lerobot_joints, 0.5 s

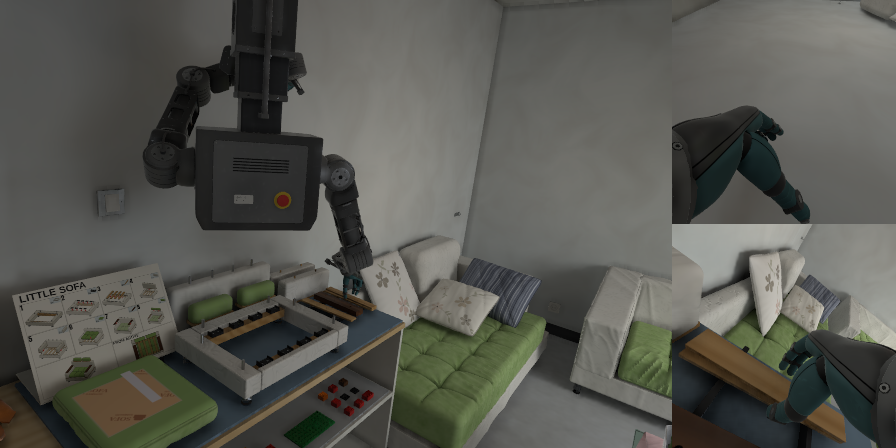R joints 5 22 1 67 -11 -52 64, 487 -518 60, -1 0 -100, 54 -84 -1, 52, tips 15 13 125, 23 80 125, 6 80 125, -10 40 66. L joints 133 -8 -84 68 57 -89 20, 529 -138 911, 67 51 -54, -71 65 -27, 96, tips 15 12 123, 21 -106 124, 4 -106 125, -13 -107 122. Torso joints 585. Base. Camera -1250 173 864, 92 -31 -25, -30 -95 9
{"right_j1.pos": 5.1, "right_j2.pos": 22.1, "right_j3.pos": 1.0, "right_j4.pos": 66.5, "right_j5.pos": -11.1, "right_j6.pos": -52.5, "right_j7.pos": 63.7, "right_grip.pos": 54, "right_thumb_x.pos": 15.2, "right_thumb_y.pos": 13.1, "right_thumb_z.pos": 124.8, "right_index_x.pos": 23.5, "right_index_y.pos": 80.2, "right_index_z.pos": 125.3, "right_middle_x.pos": 6.3, "right_middle_y.pos": 80.4, "right_middle_z.pos": 125.5, "right_ring_x.pos": -10.0, "right_ring_y.pos": 40.3, "right_ring_z.pos": 66.3, "left_j1.pos": 133.3, "left_j2.pos": -8.4, "left_j3.pos": -83.7, "left_j4.pos": 67.7, "left_j5.pos": 57.4, "left_j6.pos": -88.8, "left_j7.pos": 19.5, "left_grip.pos": 100, "left_thumb_x.pos": 15.1, "left_thumb_y.pos": 12.0, "left_thumb_z.pos": 123.1, "left_index_x.pos": 21.1, "left_index_y.pos": -105.7, "left_index_z.pos": 124.2, "left_middle_x.pos": 4.0, "left_middle_y.pos": -106.2, "left_middle_z.pos": 125.3, "left_ring_x.pos": -12.5, "left_ring_y.pos": -106.9, "left_ring_z.pos": 121.5, "t1.pos": 584.7, "forward.pos": 0.0, "left.pos": 0.0, "turn_left.pos": 0.0}

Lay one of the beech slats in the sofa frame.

{"right_j1.pos": 6.2, "right_j2.pos": 21.5, "right_j3.pos": 0.6, "right_j4.pos": 63.3, "right_j5.pos": -12.1, "right_j6.pos": -50.2, "right_j7.pos": 64.6, "right_grip.pos": 53, "right_thumb_x.pos": 15.2, "right_thumb_y.pos": 16.4, "right_thumb_z.pos": 124.8, "right_index_x.pos": 23.4, "right_index_y.pos": 77.3, "right_index_z.pos": 125.3, "right_middle_x.pos": 6.3, "right_middle_y.pos": 77.4, "right_middle_z.pos": 125.5, "right_ring_x.pos": -9.9, "right_ring_y.pos": 40.1, "right_ring_z.pos": 65.7, "left_j1.pos": 133.3, "left_j2.pos": -8.4, "left_j3.pos": -83.7, "left_j4.pos": 67.7, "left_j5.pos": 57.4, "left_j6.pos": -88.8, "left_j7.pos": 19.6, "left_grip.pos": 100, "left_thumb_x.pos": 15.0, "left_thumb_y.pos": 12.0, "left_thumb_z.pos": 123.1, "left_index_x.pos": 21.1, "left_index_y.pos": -105.7, "left_index_z.pos": 124.2, "left_middle_x.pos": 4.0, "left_middle_y.pos": -106.2, "left_middle_z.pos": 125.3, "left_ring_x.pos": -12.6, "left_ring_y.pos": -106.9, "left_ring_z.pos": 121.5, "t1.pos": 584.8, "forward.pos": 0.0, "left.pos": 0.0, "turn_left.pos": 0.0}
